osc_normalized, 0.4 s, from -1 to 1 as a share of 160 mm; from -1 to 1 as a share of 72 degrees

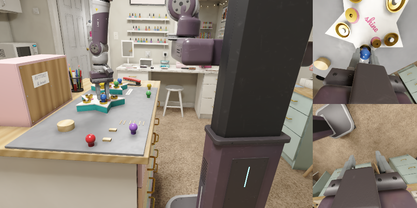R 349 -257 178, 0 0 -100, 98 -22 0, 63. L 194 519 77, 1 0 -100, 41 -91 0, 29. Base. Camera -646 351 348, 93 -10 -35, -10 -100 2

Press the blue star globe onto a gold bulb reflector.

[0.000, 0.000, 0.000, 0.000, 0.000, 0.000, -0.34, 0.000, -0.002, -0.023, 0.000, 0.000, 0.000, 0.68, 0.000, 0.000, 0.000]
